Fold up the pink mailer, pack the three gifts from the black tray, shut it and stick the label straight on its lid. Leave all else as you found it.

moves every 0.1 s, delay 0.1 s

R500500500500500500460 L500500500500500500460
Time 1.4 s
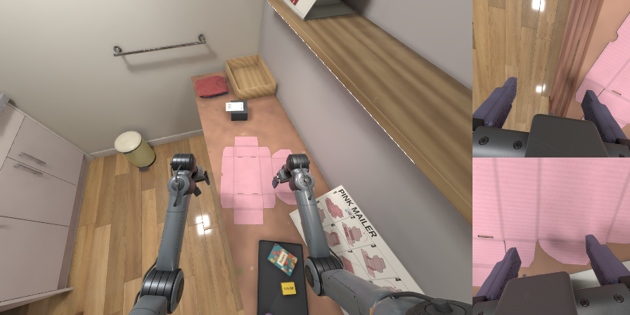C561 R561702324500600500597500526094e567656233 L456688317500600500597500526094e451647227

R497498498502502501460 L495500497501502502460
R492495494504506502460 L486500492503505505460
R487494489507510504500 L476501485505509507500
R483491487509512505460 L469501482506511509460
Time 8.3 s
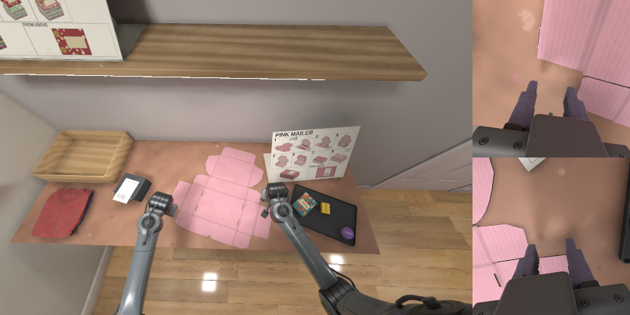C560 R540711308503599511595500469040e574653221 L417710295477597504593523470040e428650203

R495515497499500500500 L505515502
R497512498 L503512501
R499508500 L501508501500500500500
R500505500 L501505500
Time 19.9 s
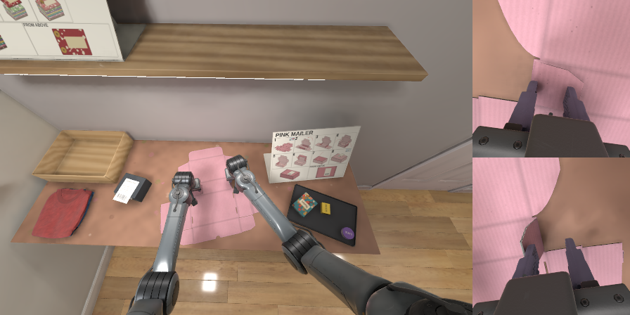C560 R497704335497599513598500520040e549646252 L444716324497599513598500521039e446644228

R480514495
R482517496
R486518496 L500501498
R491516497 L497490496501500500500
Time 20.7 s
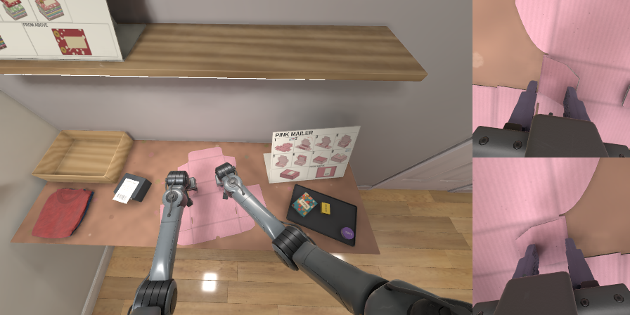C560 R486716333497599513598500521040e541643255 L441704321497599516598500520040e445647223

R510476498 L479477464501500500500
R515465496502500500500 L480491455
R519459494 L480500453
R527467485501499500500 L480505451
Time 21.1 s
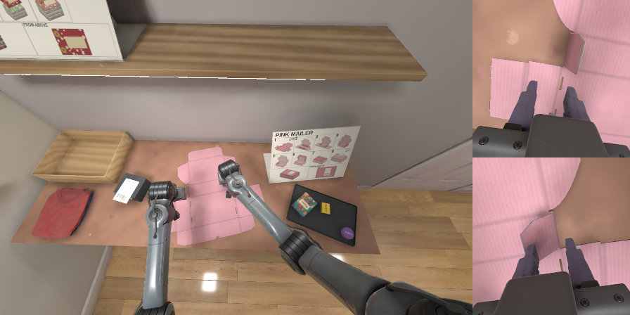C560 R491703332497599516598500520040e547646252 L432695305497598517598500520040e444651209

R534480475501500500500 L481507451
R538493467 L485513451499500500500
R538500465500500500500 L488520453
R537504465 L490525456498500500500
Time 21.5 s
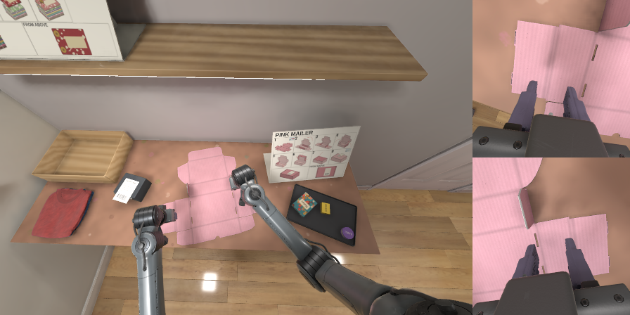C560 R506696320496598517598500521040e561651242 L424700284497599517598500520040e449653190

R537508464 L492528458
R534514464499500499500 L494524465498500500500
R530520463 L496519472
R526525464498500500500 L497510486
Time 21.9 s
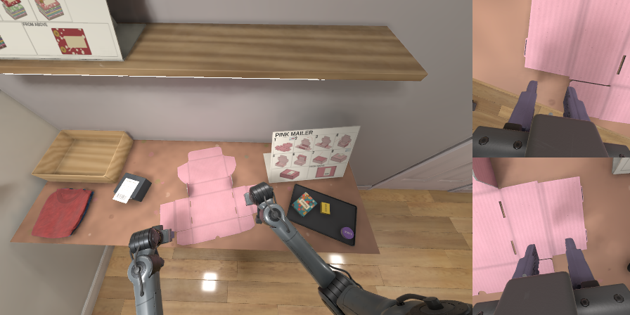C560 R521700304497599516598500521040e574653224 L421711266497599514598500520040e455652176

R525527465498500500500 L499503495
R520524471498500499500
R515519478
R508510488
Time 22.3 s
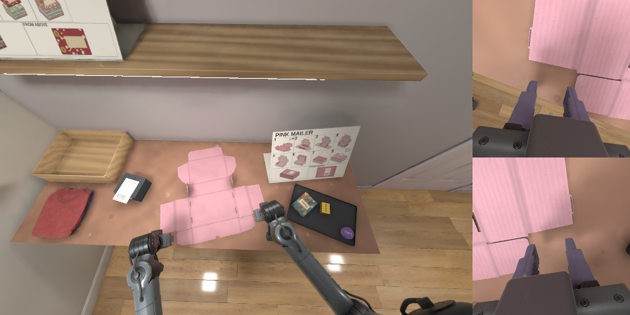C560 R531711290497599514598500521040e581651208 L420712264497599514598500520040e457651173

R503503496
R500500500
hold
R499502500 L500502500
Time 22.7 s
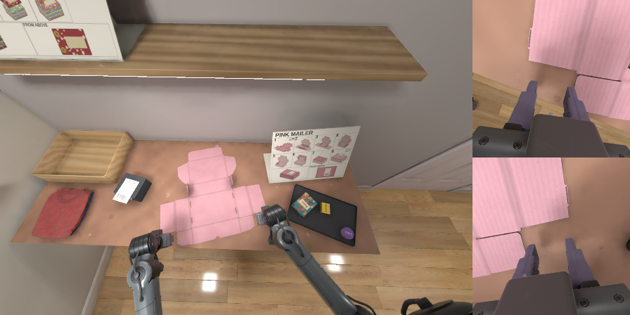C560 R532713288497599514598500521040e582650205 L420712264497599514598500520040e456651173

R496509500 L501509500500499500500
R492515499 L501516500
R493514499 L501515499
R497510499 L501509500
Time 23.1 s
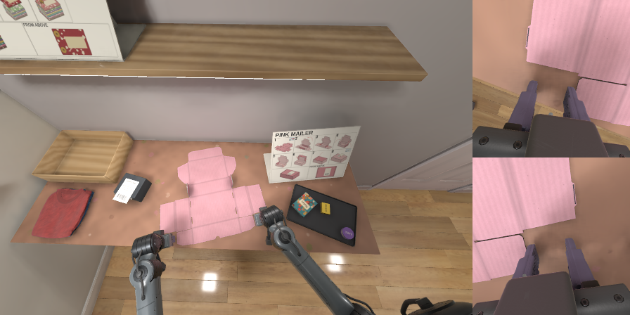C560 R530717288498599514598500521040e581650206 L420717264497599514598500521040e456651173

R498505500 L503504501
R496501499 L504501501
R494501499 L505500501
R494501499 L504500500
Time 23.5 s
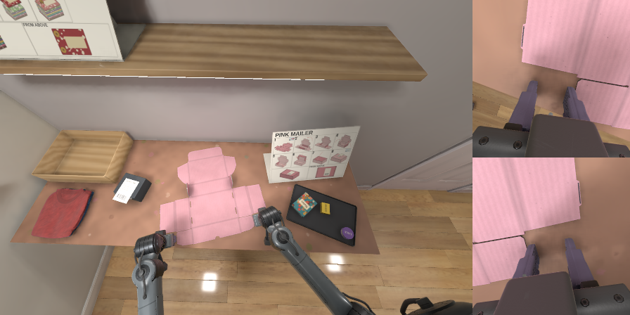C560 R529718287498599514598499521039e581650206 L422719264497599514598500521039e455651173

R495498499 L502500500
R495495499500500501500
R496490499
R495487499
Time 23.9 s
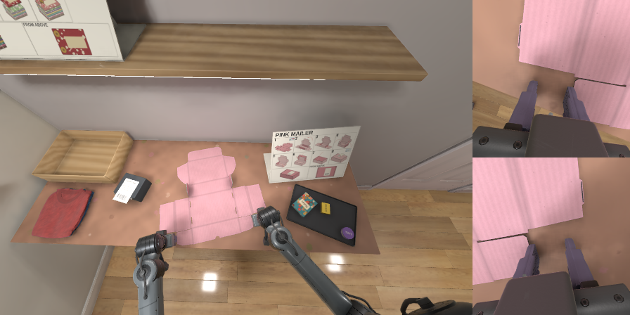C560 R528717287498599514598499521039e581650207 L422719264496599514598500521039e454651172

R494486498
R493485498
R491486498
R490486498
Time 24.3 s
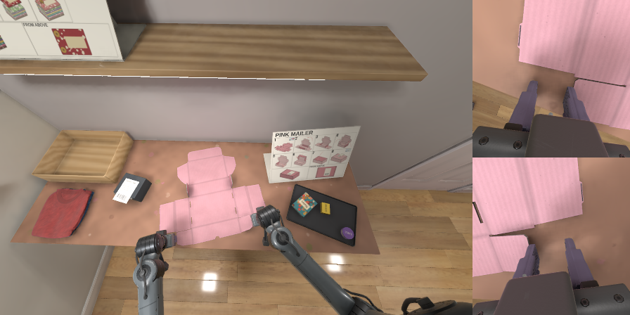C560 R526711287498599514598499521039e584650209 L422719264496599514598501521039e454651172

R488487497
R486488497
R484490496
R482493496
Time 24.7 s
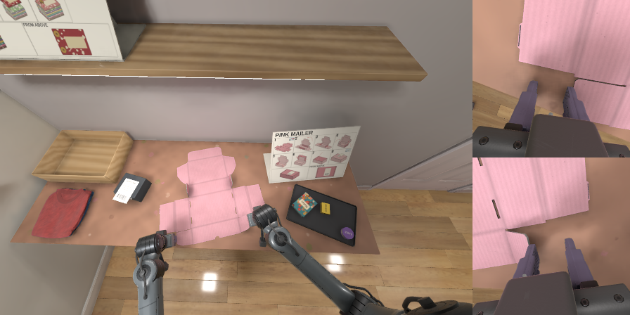C560 R522705286498599514598499521039e586650213 L422719264496599514598501521039e454651172

R480496496
R481496496
R482498496
R482501496
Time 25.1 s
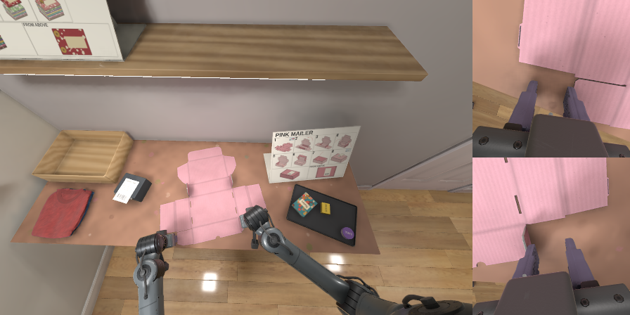C560 R514703284497599514598500521040e585651219 L423719264497599514598500521039e454651172

R480504496
R479506495
R479510495
R479514496
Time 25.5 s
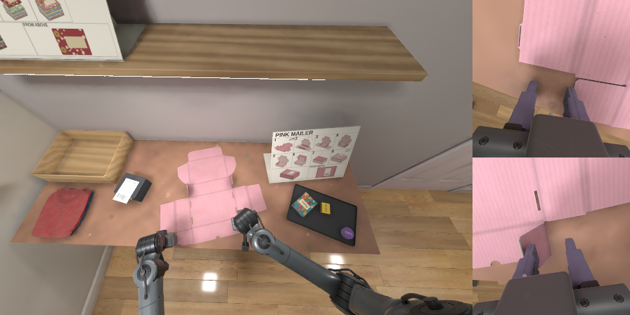C560 R505705282497599514598500521040e581652224 L423719264497599514598500521039e454651172

R482516496
R485517496
R490517497
R493515498
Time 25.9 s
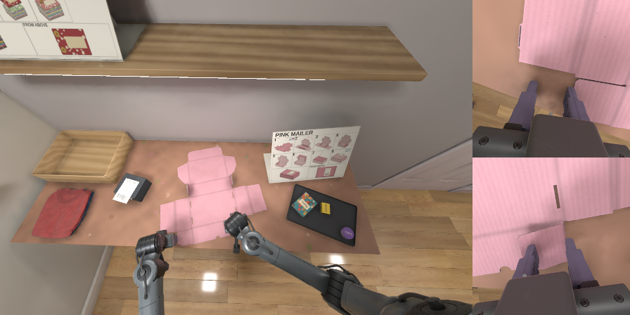C560 R497713281497599514598500521040e576653226 L423719264497599514598500521039e454651172

R497511499
R499507500
R500505500
hold
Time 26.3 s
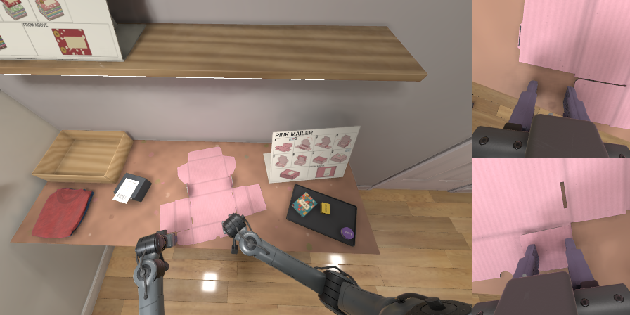C560 R496716280497599513598500521040e573653225 L423719264497599514598500521039e454651172

hold
L502500500
L503500501
L503497501
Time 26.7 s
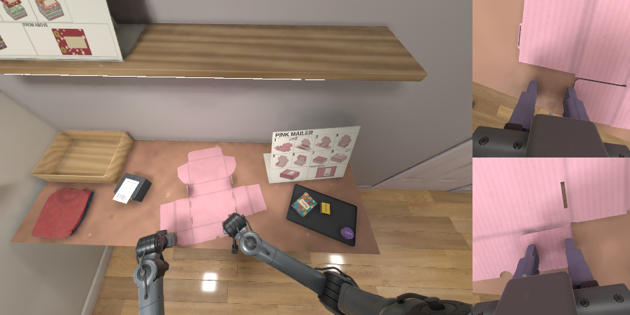C560 R496716280496599513598501521039e573653225 L423719264497599514598500521039e454651172

L503494501
L503491501
L504489501
L506486501
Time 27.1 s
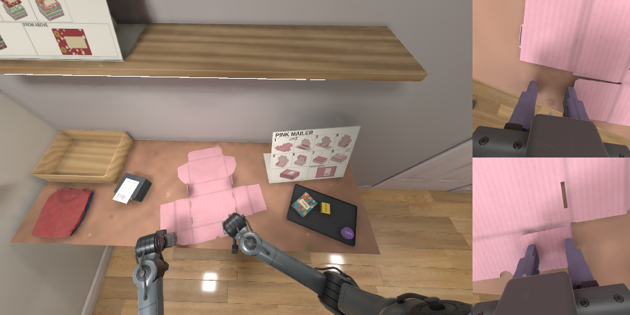C560 R496716280496599513598501521039e573653225 L423716264496599514598501521039e454651172

L507485502
L509486502
L510488502500500499500
L512489502
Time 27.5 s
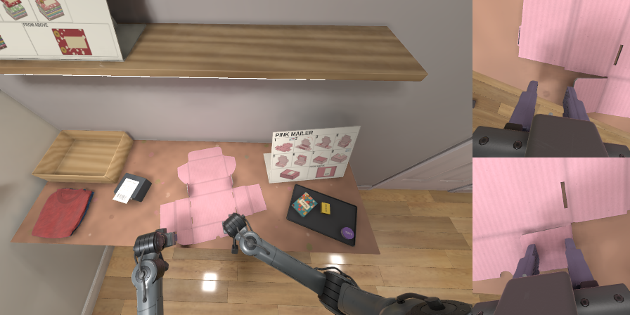C560 R496716280496599513598501521039e573653225 L425709265496599514598501521039e454651171

L514489503
L516491503
L518494504
L519496504
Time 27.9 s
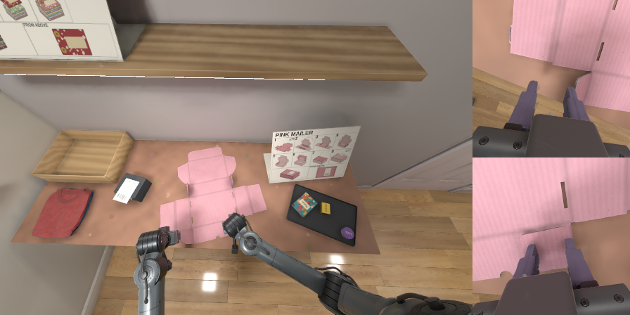C560 R496716280496599513598501521040e573653225 L431704266497599514598500521039e452651170

L518497503
L518499503
L518501504
L519504505
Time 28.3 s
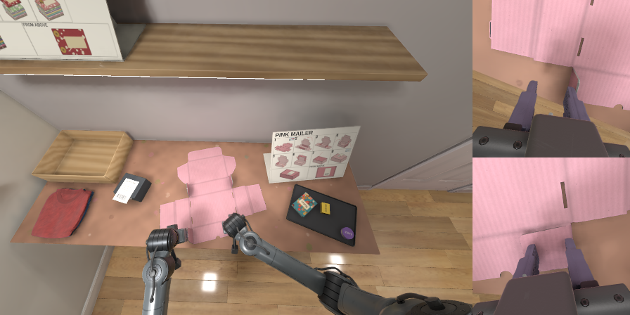C560 R496716280496599513598501521039e573653225 L439703268497599514598500521039e448651170

L520506504
L521510504
L520514504
L517517504
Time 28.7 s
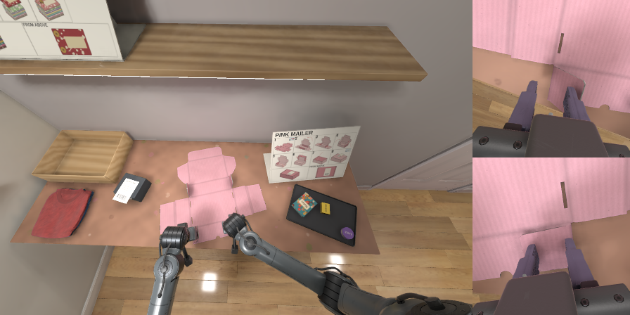C560 R496716280496599513598501521040e573653225 L448707270497599514598500521040e443651172

R501502500 L513517503
R504491500501500499500 L509516502
R507477502502500499500 L507514501
R511463505502500500500 L505509500
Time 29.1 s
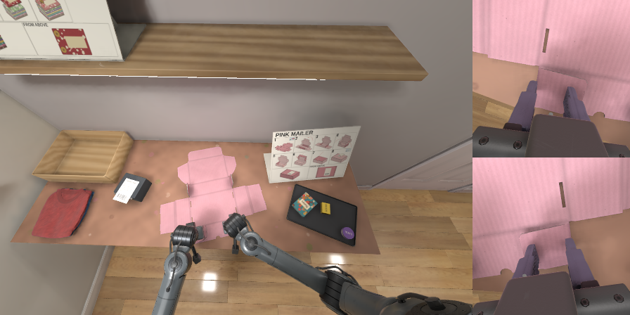C560 R497713280497599514598500522040e574653225 L453714271497599514598500521040e441651174

R512456508 L501502500
R507463521499500500500 L496488499
R501475536497500499500 L492474498501500500500
R494486545495501498500 L489463497504500501500
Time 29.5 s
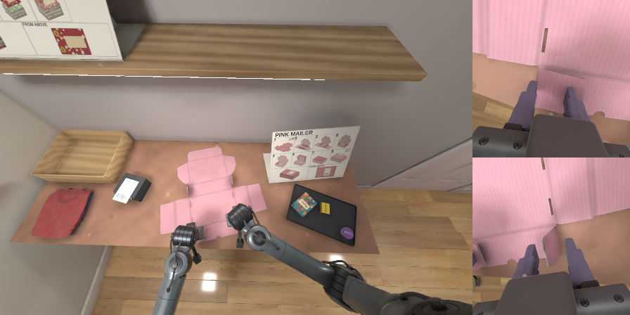C560 R501697287497599514598500522040e578652230 L453712271497599514598500521040e441651174

R492495548494501498500 L489460495507500502500
R491499549494500499500 L490470492512500503500
R491500549494500499500 L495484490516500504500
R490501548496500499500 L500494489518500504500e420472488
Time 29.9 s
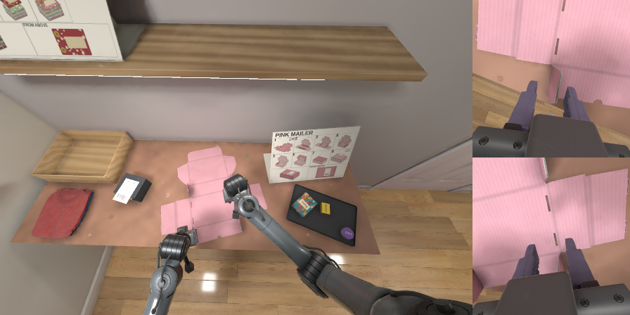C560 R497694308499600505598500521040e560652238 L449697268494596528598500521040e434649166

R489501549497500499500 L501499489518500503500e422469505
R490502549497500499500 L500502487518500503500e450477508
R491502549498500499500 L500503487518500504500e480487499
R492502541498500499500 L501503486518500505500e497494490
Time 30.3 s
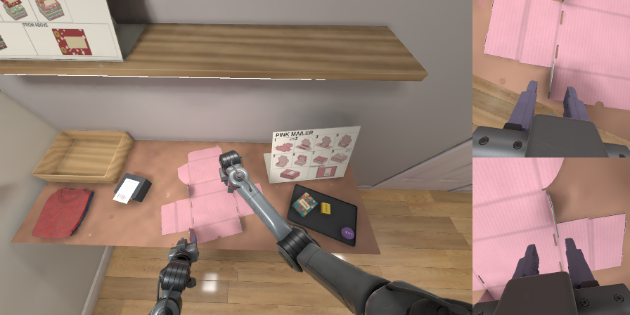C560 R493695330500600499598500521040e545644254 L450697263489584553598499521040e404637166

R493502532 L501502487518500505500
R496502518500500500500 L500502488516500504500
R499501506500500500500 L501501491513500503500
L501501495
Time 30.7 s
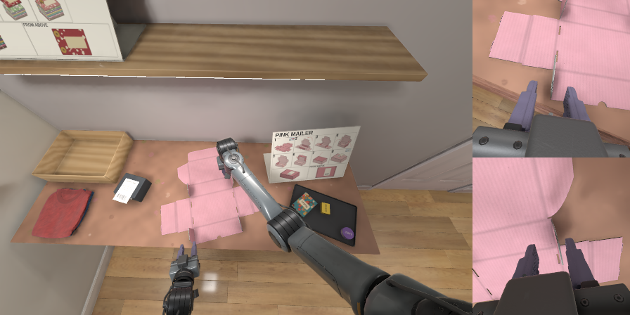C560 R490696341501600497598500521040e537635266 L450698258485567572598500521040e404635160

L501500498502500500500
hold
hold
R502506500500500500482 L499506507500499500482
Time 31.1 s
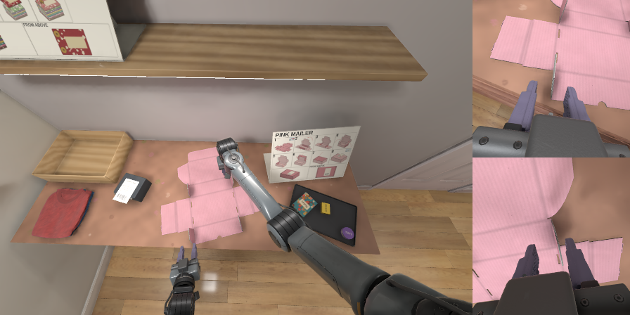C560 R490696341501600497598500521040e537635266 L450698257484564575598500521040e405635159

R503513501 L498512514
R504519502500499500500 L498516519500499500500
R503522501500498500500 L497518520500499500500
R503520501 L497516519
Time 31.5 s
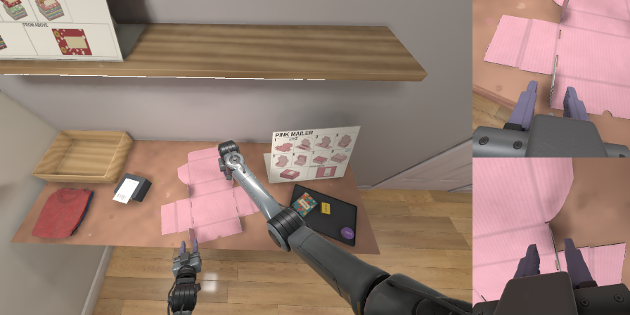C560 R492702342501600496597500522030e537635267 L449703263483564575597500522036e407637162

R503515501 L498513514500499500500
R502508501 L499507508
hold
R499501500
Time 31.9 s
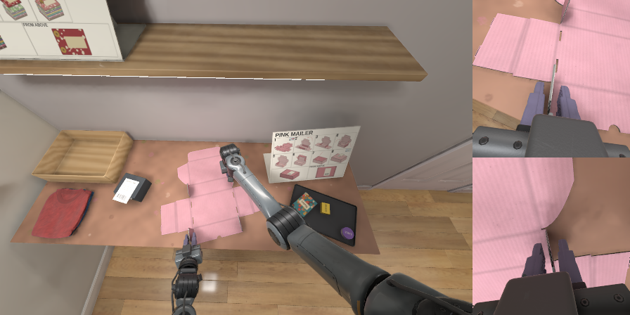C560 R493708342501600496597500523022e536634268 L449708268482564575597500523022e409640166

hold
hold
R500499500500500500494 L500500500500500500494
hold
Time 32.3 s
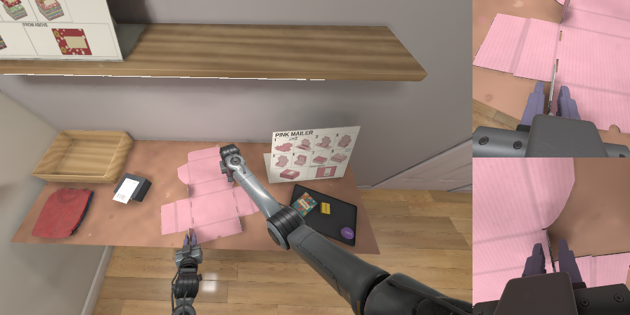C560 R492708342501600497597500523022e536634268 L449708268482564575597500523022e409640166

hold
R500500500500500500494
hold
R500500500500500500496 L500500500500500500495
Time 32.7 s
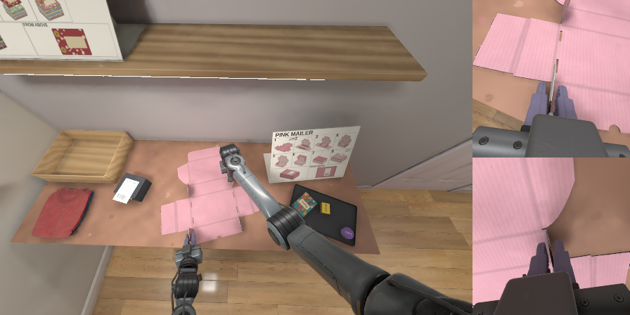C560 R492708342501600497597500523012e536634268 L449708268482564575597500523016e409640166

hold
R500500500500500500497 L500500500500500500497
hold
L500501499499500500497
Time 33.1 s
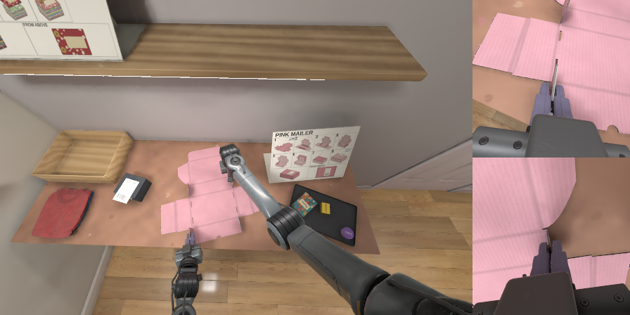C560 R492708342501600496597500523006e536634268 L449707269482564575597500523007e409640166

hold
hold
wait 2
R499499499503500500500 L501500501495501500500
R497498497506500501500 L503499504490501498500
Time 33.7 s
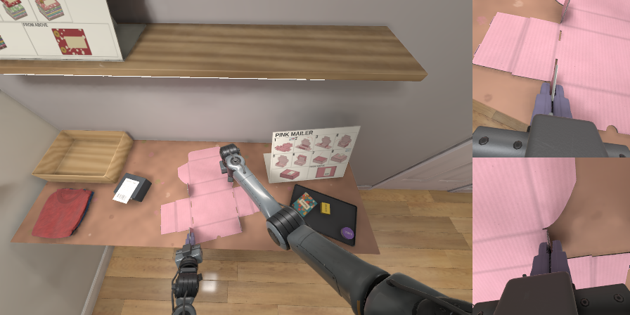C560 R492708342501600496597500523006e536634267 L449707269482564575597499524006e410640166

R497497496508500502500 L502497506486500496500
R500496495509500502500 L500497508483500495500
R502496493510500502500 L500497510482500495500
R501495493511500503500 L499496510483500496500
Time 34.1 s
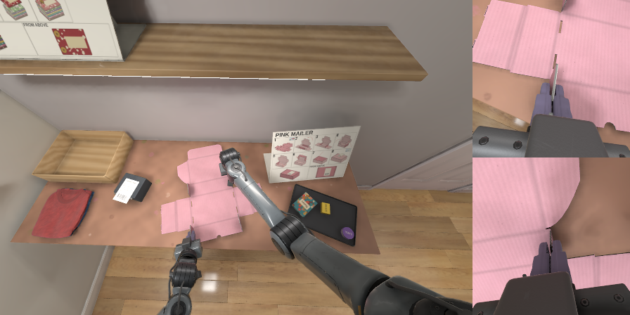C560 R492706341498600508597500523006e540640261 L449707271486579560597500523006e408640170

R501495492512500503500 L500496510483500496500
R501495492512499503500 L499497511483500495500
R501495491511499503500 L498498511483500495500
R501496490510499504500 L498500510483499495500
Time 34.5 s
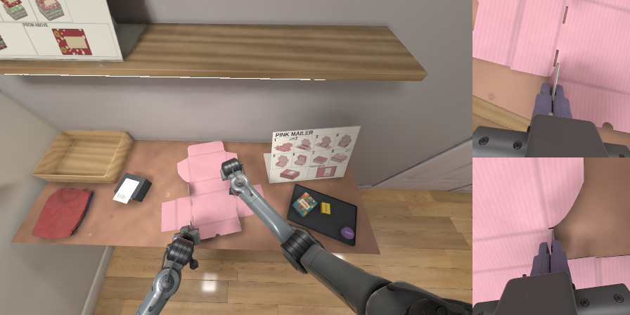C560 R492704338495596526597499522006e550646252 L448705274490593537597501523006e419646171

R500497490510499504500 L498501510483499494500
R500497490511499504500 L499502510484499494500
R500498490511498504500 L500503508487500496500
R500498489510498503500 L500504506490500497500
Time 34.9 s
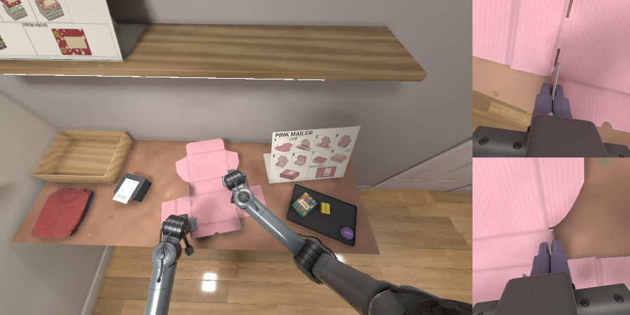C560 R493702335491590543598499522006e559650245 L447704278497599510597501523006e445653182

R500499488510499503504 L500505506491499497500
R499500488510499504500 L500506506491499497500
R500501487511498504500 L499509510490499496500
R500502486511498503500 L498513514490499496500
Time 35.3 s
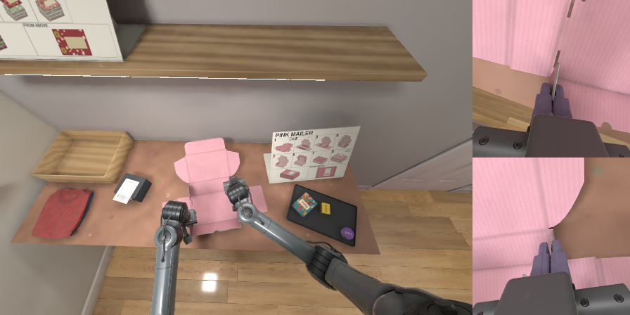C560 R494701331487580559598499522006e569651242 L446705281500600494597501523006e451653194

R501503486510498503500 L498517515493499497500
R501505485508498502500 L498521515497500498500
R500507484505498501500 L498524515501500499500
R500510483501498501500 L498526511503500499500
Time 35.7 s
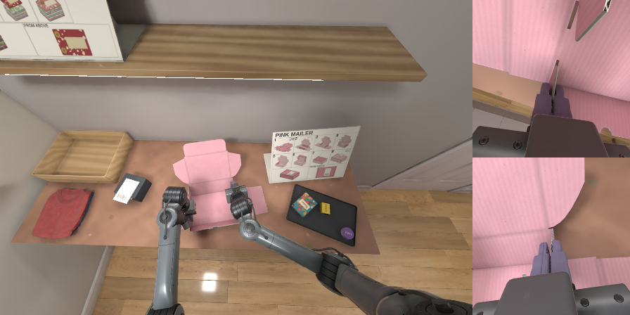C560 R496700327484566573598499521006e575652237 L445707286504597477597501523007e451651209

R501514480500498501500 L501523501
R504517480501498500500 L502517495
R504519483502498500500
R503520485502499500500
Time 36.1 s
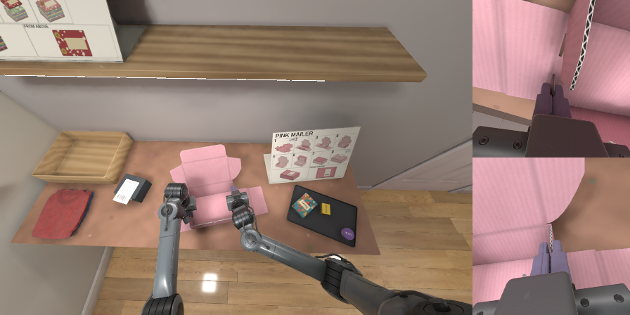C560 R496702322482561577598500522006e577652233 L444711291505598479597500523005e450650213

R503522487501499499500
R503521490501499499500
R502517495501499499500
R502512498
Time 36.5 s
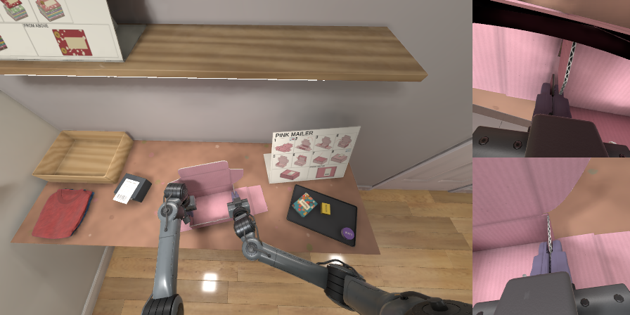C560 R497707316481558579597500523006e578652230 L444711291505598480597500523005e450650213

R502510500
hold
hold
L501501498
hold
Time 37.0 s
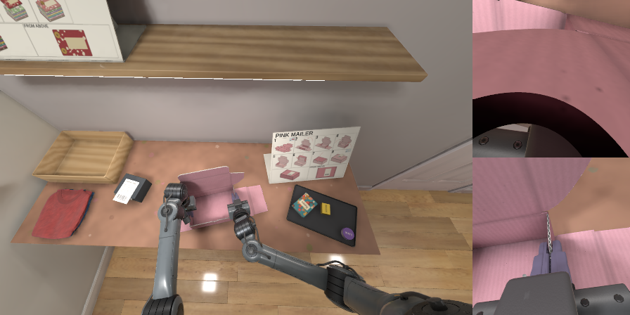C560 R497708316481557580597501523006e578652229 L444711291505598480597500523005e450650212

R502510500500500499500
hold
L500500499
hold
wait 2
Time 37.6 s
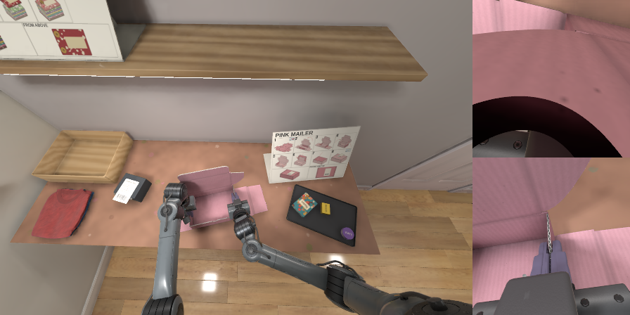C560 R497708316480557580597501523006e578652229 L444711291505598480597500523005e450650213

R502510500500500499492 L500500499500500500510
L500500499500500500509
hold
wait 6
L500501499
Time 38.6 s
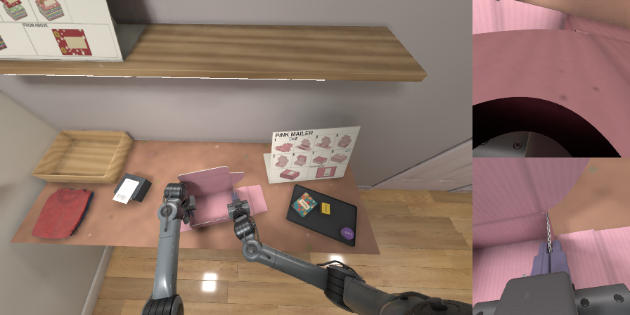C560 R497708316480557580597501523006e578652229 L444711291505598480597500523014e450650213

L500499499
R503510500 L501494497504500501500
L501486496508500502500
L498477497510501503500
L493471501511501503500
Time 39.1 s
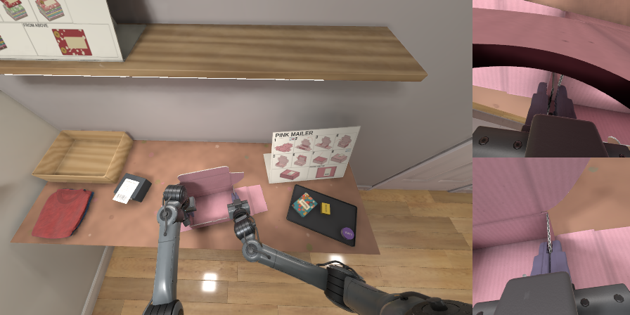C560 R497708316480557580597501523006e578652229 L445707291504599486597500523014e450651208

L482479500512501502500
L469490498512501502500
L458497497512500503500
L452502498512500503500
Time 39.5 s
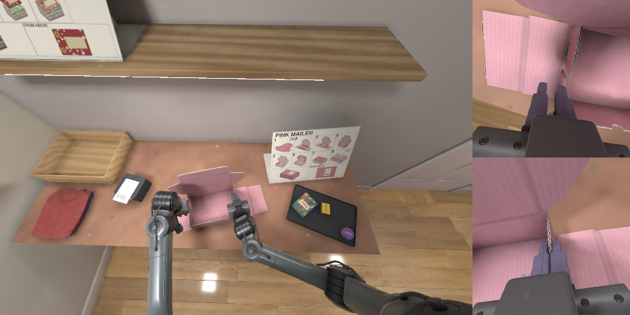C560 R497708316480557580597501523006e578652229 L437698291500600504598499522014e449653200

L451510497510501502500
L453517497506501502500
L455523497503500501500
L457524497502500501500
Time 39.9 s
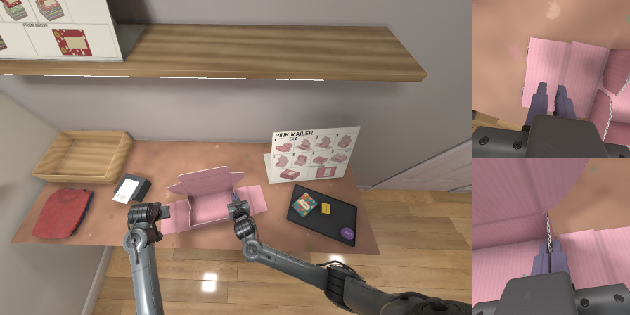C560 R497708316480557580597501523006e578652229 L416702290497598518598500521014e448653195

L465521497
L474516498
L487509498
hold
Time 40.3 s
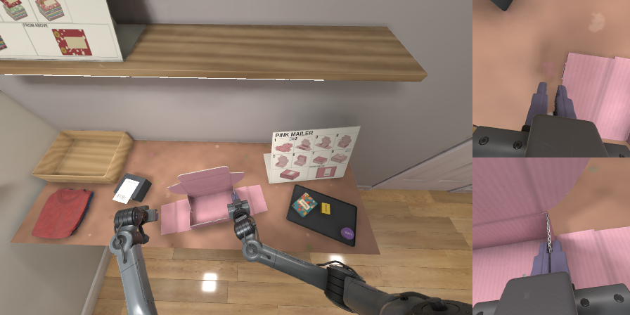C560 R497708316480557580597501523006e578652229 L400711289496598520598500520014e444653199

L500500499
hold
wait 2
L500501498
hold
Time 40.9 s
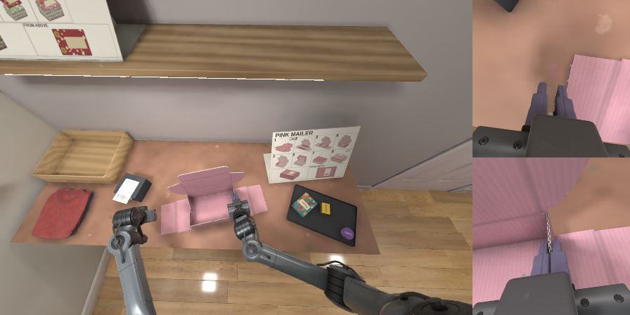C560 R497708316480557580597501523006e578652229 L399712289496598520598500521014e443653199

hold
hold
Le496501498
Le490500498
Le486499498
